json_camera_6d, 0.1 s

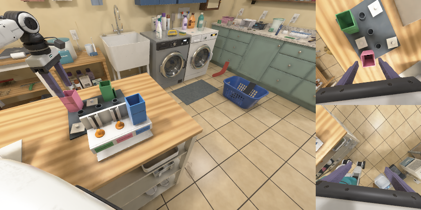R 348 48 160, 0 73 68, 92 27 -28, 128. L -434 -75 567, 0 73 68, 16 67 -72, 77. Head 23 43. Camera 468, 0 -73 -68
{"right": {"position": [0.348, 0.048, 0.160], "rotation": [0.388, -0.630, 0.673, 0.922, 0.265, -0.283], "gripper": 0.128}, "left": {"position": [-0.434, -0.075, 0.567], "rotation": [0.986, -0.111, 0.122, 0.165, 0.672, -0.722], "gripper": 0.077}, "head": [0.398, 0.752]}

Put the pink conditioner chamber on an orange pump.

{"right": {"position": [0.348, 0.048, 0.160], "rotation": [0.389, -0.630, 0.673, 0.921, 0.266, -0.284], "gripper": 0.128}, "left": {"position": [-0.434, -0.067, 0.575], "rotation": [0.986, -0.112, 0.122, 0.166, 0.672, -0.722], "gripper": 0.077}, "head": [0.399, 0.752]}
